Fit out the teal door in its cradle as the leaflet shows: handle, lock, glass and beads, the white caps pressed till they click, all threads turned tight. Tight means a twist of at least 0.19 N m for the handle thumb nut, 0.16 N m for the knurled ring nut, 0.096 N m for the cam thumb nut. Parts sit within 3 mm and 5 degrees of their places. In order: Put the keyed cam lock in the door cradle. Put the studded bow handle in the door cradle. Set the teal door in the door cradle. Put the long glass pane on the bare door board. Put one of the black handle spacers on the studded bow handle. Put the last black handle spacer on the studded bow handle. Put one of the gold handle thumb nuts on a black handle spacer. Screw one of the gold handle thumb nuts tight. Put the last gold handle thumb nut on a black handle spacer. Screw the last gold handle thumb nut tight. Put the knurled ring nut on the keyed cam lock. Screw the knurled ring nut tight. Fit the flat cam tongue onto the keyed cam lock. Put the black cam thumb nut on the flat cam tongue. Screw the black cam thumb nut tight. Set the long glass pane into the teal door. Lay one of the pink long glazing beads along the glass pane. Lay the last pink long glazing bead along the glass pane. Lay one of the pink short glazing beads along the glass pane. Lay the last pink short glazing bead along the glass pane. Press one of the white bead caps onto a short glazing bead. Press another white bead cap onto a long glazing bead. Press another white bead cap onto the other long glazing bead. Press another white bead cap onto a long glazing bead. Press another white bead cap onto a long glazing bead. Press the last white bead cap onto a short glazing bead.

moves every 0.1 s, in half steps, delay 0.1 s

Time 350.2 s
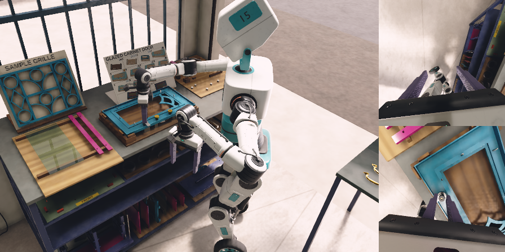C538 R448765591500600500485500599027e503710640 L501745487500600500413500550095e558702445

R500500500500390500500e499490506
R500498500500390500500
R500498500500390500500
R500500500500390498500
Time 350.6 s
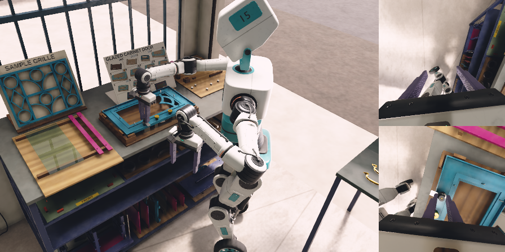C538 R448765590500600500417500556027e503708640 L501745487500600500413500550095e558702445

R500500500500390500500
R500500500500390500500e498488502
R500500500500390500500
R500500500500390500500
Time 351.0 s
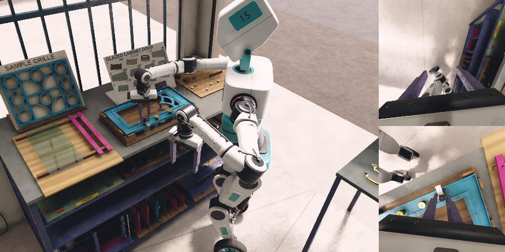C538 R448765591500600500403500476027e503707641 L501745487500600500413500550095e558702445

R500502500500390500500
R500500500500390500500
R500500500500390500500
R500500500500390500500e498488502
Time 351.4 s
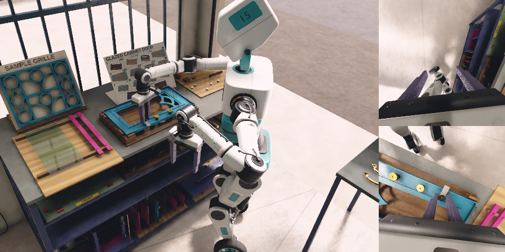C538 R448765590500600500452500412027e503706641 L501745487500600500413500550095e558702445

R500500500500390500488
R498498500500390500500
R500500500500396498500
R500500500500436498500
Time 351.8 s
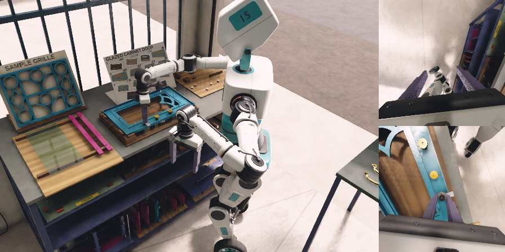C538 R448765590500600501532501405021e503705641 L501745487500600500413500550095e558702445

R500500500500486500500
R500500500500542500500
R500500502498588500500
R500500500500608500500e503502504
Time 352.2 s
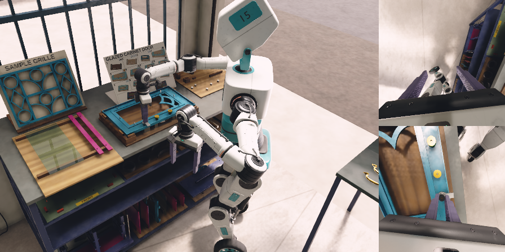C538 R448765590500600501528500404019e503705641 L501745487500600500413500550095e558702445

R500500500500610500500
R500500500500610500500
R500500500500610502500
R500500500500610500500
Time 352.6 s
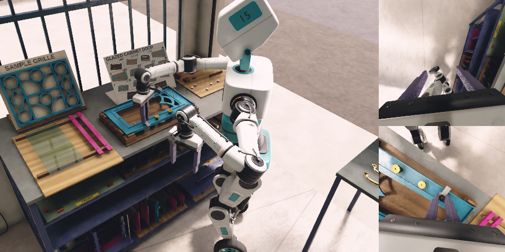C538 R448765591500600500448500415019e503706641 L501745487500600500413500550095e558702445

R500500500500610500500e500500500
R500500500500610500500
R500500500500610500500
R500500500500610500500
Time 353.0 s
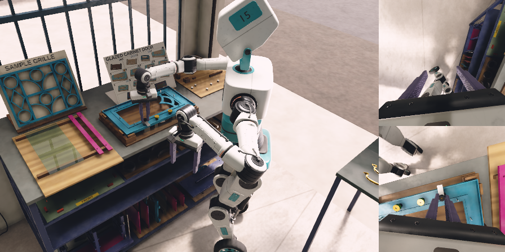C538 R448765591500600500402500481019e503707641 L501745487500600500413500550095e558702445

R500500500502610500500
R500500500502610500500e499498494
R500500500500610502500
R500500500500610502500
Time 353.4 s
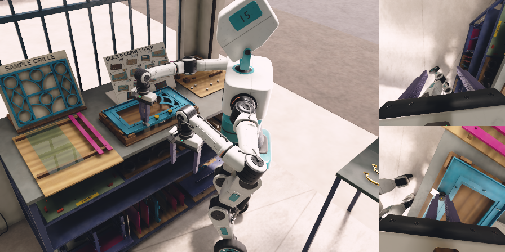C538 R448765590500600500420500560019e503708640 L501745487500600500413500550095e558702445

R498500500500612500500
R498500500500612500500
R498500500500610500500
R500500500500610500500e500504498
